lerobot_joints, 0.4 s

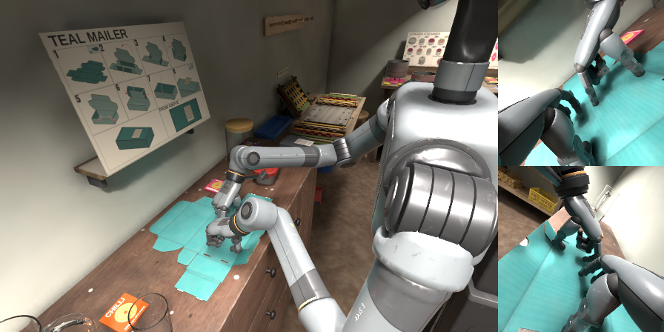R joints 28 29 -36 98 62 -69 -32, 534 -40 16, -4 2 -100, 25 97 1, 61, tips 15 -7 124, 28 98 126, 6 45 63, -14 43 57. L joints 5 19 -45 110 -17 -71 50, 504 61 11, 13 1 -99, -99 4 -13, 32, tips 18 -13 110, 27 -80 111, 6 -44 75, -13 -40 66. Torso joints 662. Base. Camera 155 559 626, 39 -78 -49, -90 -43 -4
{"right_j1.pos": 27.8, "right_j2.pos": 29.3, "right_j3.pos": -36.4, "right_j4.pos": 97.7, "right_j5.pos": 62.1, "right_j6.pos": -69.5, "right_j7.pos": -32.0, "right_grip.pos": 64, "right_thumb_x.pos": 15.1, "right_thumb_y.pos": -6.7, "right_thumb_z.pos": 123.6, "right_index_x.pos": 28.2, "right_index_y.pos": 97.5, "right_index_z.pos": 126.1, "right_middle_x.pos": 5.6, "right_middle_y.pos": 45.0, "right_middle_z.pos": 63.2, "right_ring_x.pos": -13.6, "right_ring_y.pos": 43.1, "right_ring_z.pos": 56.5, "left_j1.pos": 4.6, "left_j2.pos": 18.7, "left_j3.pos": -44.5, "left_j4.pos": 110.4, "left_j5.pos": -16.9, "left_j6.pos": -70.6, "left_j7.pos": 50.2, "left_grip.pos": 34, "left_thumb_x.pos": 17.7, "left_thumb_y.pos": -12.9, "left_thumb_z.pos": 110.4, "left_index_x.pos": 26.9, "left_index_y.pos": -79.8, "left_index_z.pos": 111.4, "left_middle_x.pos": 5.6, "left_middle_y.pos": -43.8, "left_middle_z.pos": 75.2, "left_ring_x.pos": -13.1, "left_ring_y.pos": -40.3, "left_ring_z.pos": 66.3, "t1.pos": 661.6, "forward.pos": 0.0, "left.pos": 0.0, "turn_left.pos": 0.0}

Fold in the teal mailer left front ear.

{"right_j1.pos": 27.5, "right_j2.pos": 28.8, "right_j3.pos": -37.2, "right_j4.pos": 95.7, "right_j5.pos": 62.0, "right_j6.pos": -68.6, "right_j7.pos": -33.3, "right_grip.pos": 49, "right_thumb_x.pos": 16.6, "right_thumb_y.pos": 9.9, "right_thumb_z.pos": 126.4, "right_index_x.pos": 27.2, "right_index_y.pos": 85.6, "right_index_z.pos": 128.1, "right_middle_x.pos": 5.6, "right_middle_y.pos": 44.5, "right_middle_z.pos": 63.5, "right_ring_x.pos": -13.5, "right_ring_y.pos": 43.2, "right_ring_z.pos": 56.5, "left_j1.pos": 5.1, "left_j2.pos": 19.9, "left_j3.pos": -42.3, "left_j4.pos": 110.9, "left_j5.pos": -14.5, "left_j6.pos": -70.2, "left_j7.pos": 48.8, "left_grip.pos": 38, "left_thumb_x.pos": 19.8, "left_thumb_y.pos": -8.6, "left_thumb_z.pos": 110.5, "left_index_x.pos": 26.6, "left_index_y.pos": -79.8, "left_index_z.pos": 111.5, "left_middle_x.pos": 5.6, "left_middle_y.pos": -43.3, "left_middle_z.pos": 75.2, "left_ring_x.pos": -13.3, "left_ring_y.pos": -40.2, "left_ring_z.pos": 66.4, "t1.pos": 660.5, "forward.pos": -0.1, "left.pos": 0.0, "turn_left.pos": 0.0}
